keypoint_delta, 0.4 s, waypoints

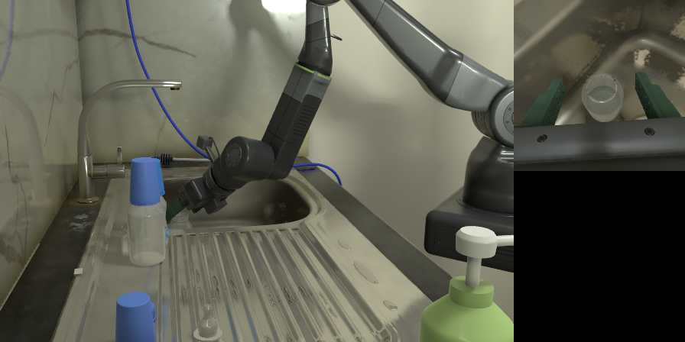R -160 359 1116, -63 62 46, 61 3 79, 76. Camera 1187, 0 23 97, 100 0 0

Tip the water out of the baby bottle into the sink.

R502504502499500496496500499
